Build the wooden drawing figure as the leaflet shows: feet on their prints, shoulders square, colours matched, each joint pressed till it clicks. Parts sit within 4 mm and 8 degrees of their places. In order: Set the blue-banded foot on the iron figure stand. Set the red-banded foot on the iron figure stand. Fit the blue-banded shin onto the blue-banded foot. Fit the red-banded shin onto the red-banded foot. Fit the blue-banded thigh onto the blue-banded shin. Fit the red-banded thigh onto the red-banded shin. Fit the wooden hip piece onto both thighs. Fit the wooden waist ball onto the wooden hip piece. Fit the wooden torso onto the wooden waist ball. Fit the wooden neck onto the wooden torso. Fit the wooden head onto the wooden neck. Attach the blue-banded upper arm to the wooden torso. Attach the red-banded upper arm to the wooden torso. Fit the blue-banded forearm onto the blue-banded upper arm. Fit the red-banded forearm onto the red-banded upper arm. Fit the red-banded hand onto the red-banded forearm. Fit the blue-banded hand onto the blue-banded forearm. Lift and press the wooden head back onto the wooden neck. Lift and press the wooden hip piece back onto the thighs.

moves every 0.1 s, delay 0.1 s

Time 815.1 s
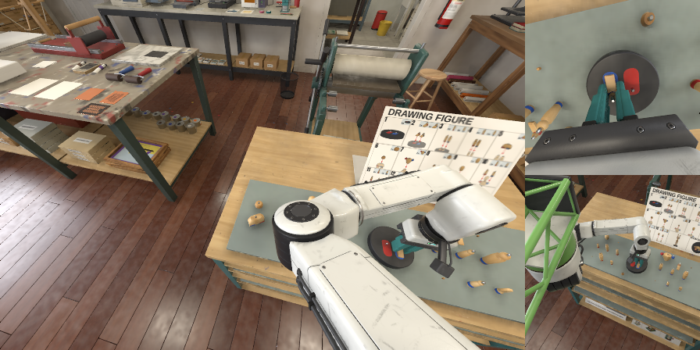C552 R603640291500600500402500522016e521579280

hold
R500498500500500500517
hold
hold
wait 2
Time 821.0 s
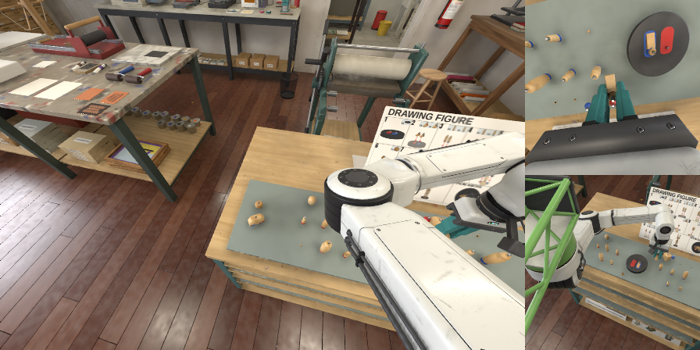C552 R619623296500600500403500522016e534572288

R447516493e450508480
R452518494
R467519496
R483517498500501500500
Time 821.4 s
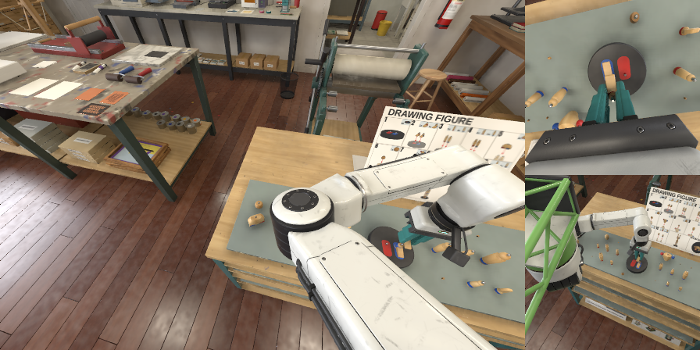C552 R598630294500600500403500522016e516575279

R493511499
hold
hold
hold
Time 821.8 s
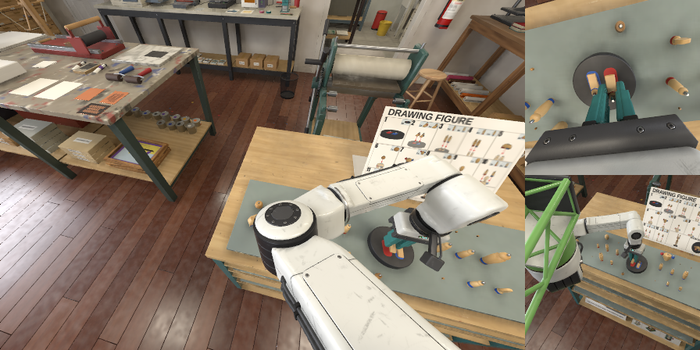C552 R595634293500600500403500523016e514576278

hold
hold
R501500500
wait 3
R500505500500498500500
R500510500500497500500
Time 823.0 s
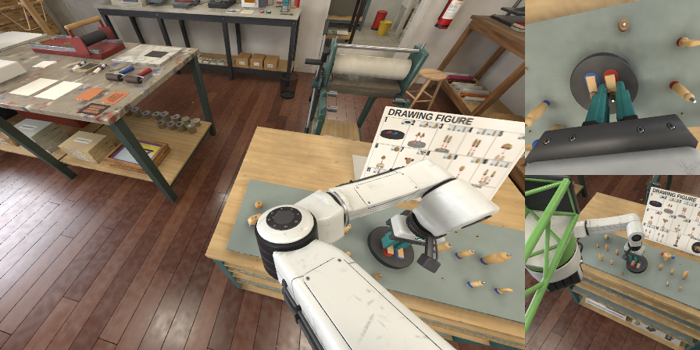C552 R596638293500600500402500520016e515579277

R500506500
R500505500
R500504500
hold
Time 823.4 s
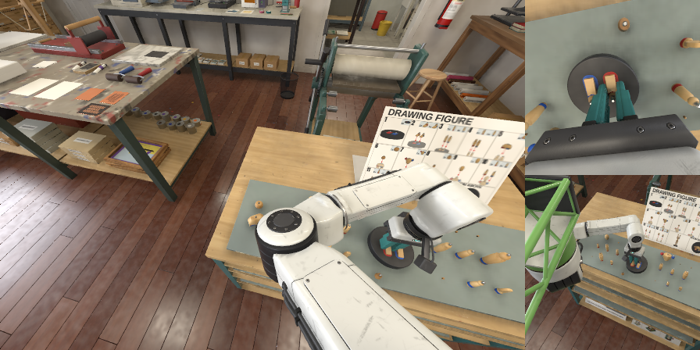C552 R596640293500600500402500520016e515580276

hold
R500501500
R500499500
R500498500
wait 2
R500498500500500501515
R500498500500500501506
R500498500500500500500
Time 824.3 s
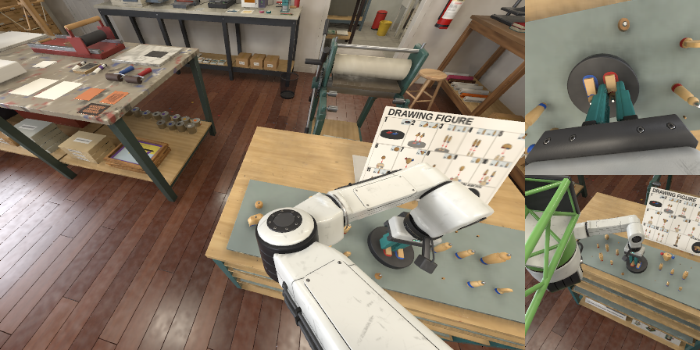C552 R596640293499600500402499520016e515580276

hold
hold
hold
R500496500
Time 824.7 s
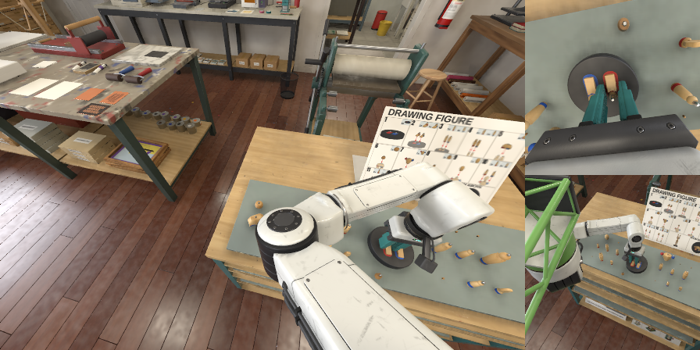C552 R596639293500600500402500520022e515579276

R500488500e499492505
R504482499500501500500
R512479499500502500500
R525480498500505500500
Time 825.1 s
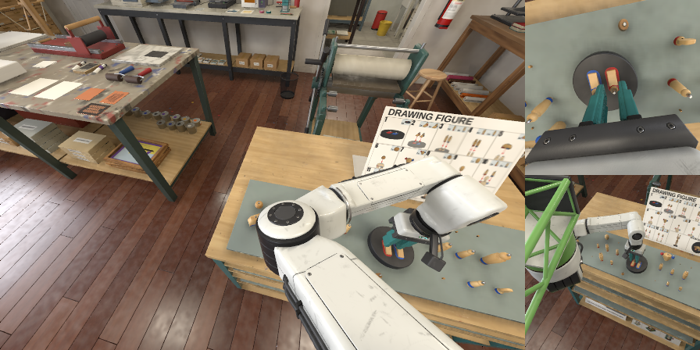C552 R598633293500600500402500521022e516576279

R538482497500509500500
R548484497500512500500e545489522
R552486497500514500500e550487521
R550489497500513500500e549489516
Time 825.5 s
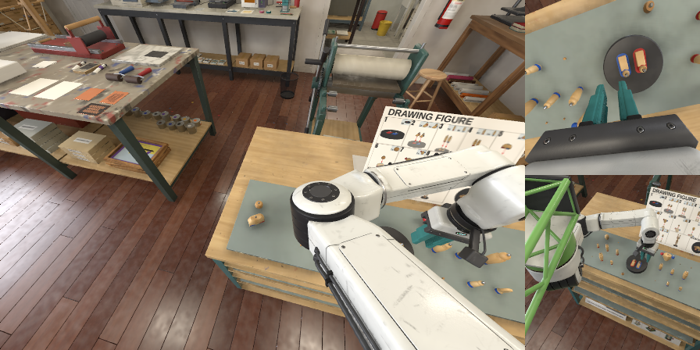C552 R617626292500600500407500537022e534572288

R546494497500510500500e544493511
R535500498500506499500e534497505
R521507499
R509508500
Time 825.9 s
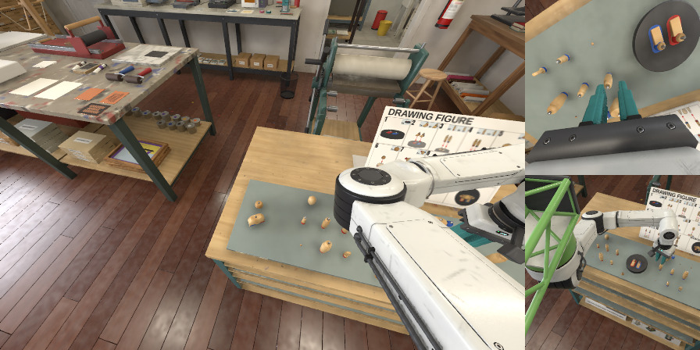C552 R632626292500600500411500546022e549570291

R503505499500500500500
hold
hold
hold
R500502500500500500516
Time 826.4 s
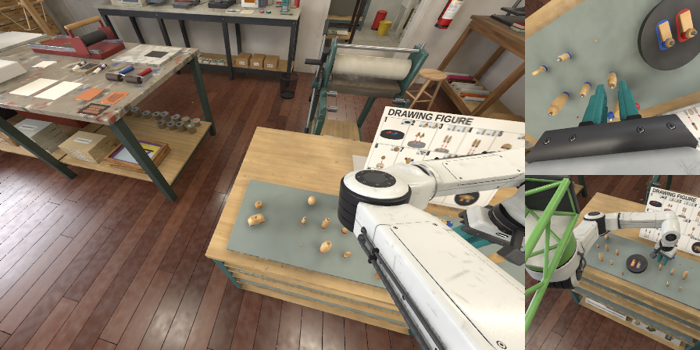C552 R632627291500600500411500546022e550571291

R500505500
R500509500
R500512499
R500517499
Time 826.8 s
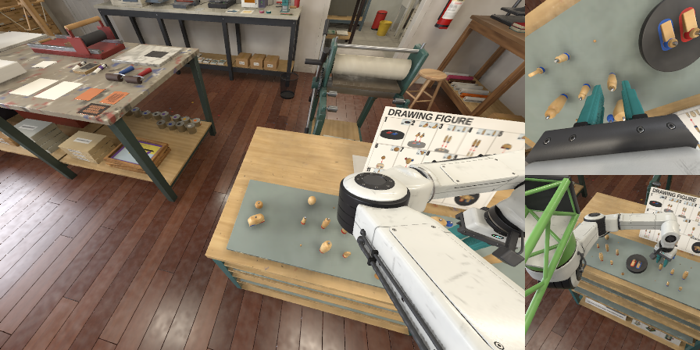C552 R632631291500600500411500546038e550573290

R500520500
R500521500
R501518500
R500514500e500504498
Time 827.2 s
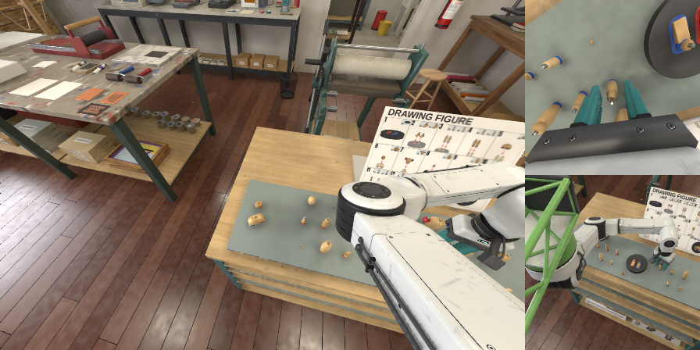C552 R633639291500600500411500546038e550577288

R500509500e500501500
R500504500
hold
hold
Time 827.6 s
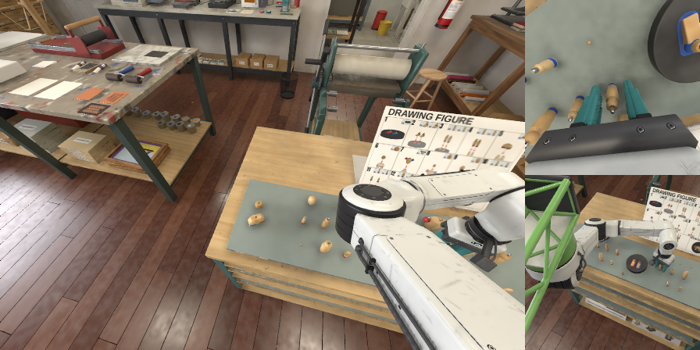C552 R633642291500600500411500546038e550577287

R500500500500500500462
hold
hold
R500499499
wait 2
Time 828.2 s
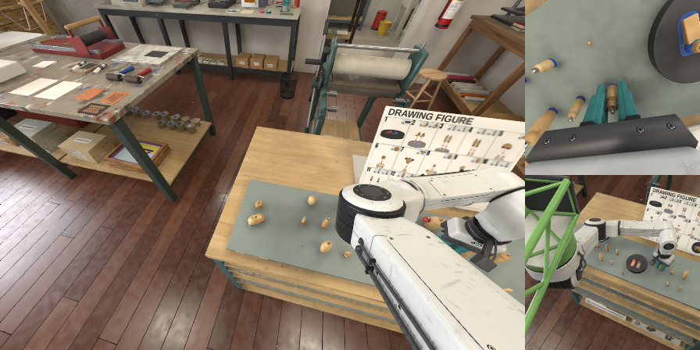C552 R633642291500600500411500546017e550577287

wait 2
R500499500
R500493500
R498487500
R492484500
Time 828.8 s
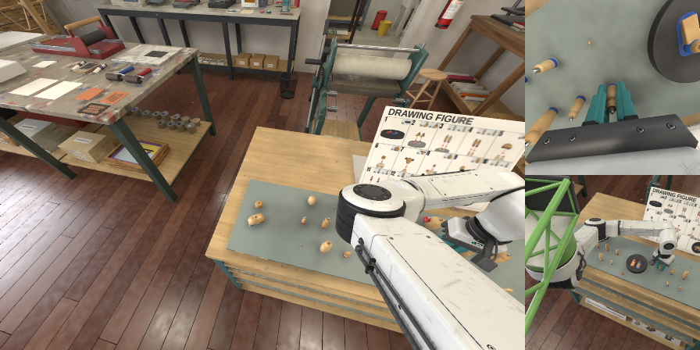C552 R632640291500600500411500546017e550576288

R484483501
R472481502
R463480502e463491499
R458481502e459490497
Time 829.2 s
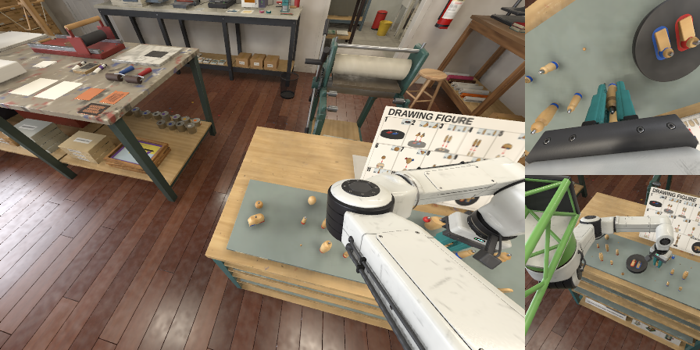C552 R624632292500600500411500546017e539573288

R459482502e460491495
R465485502e467492495
R472489501
R482497501
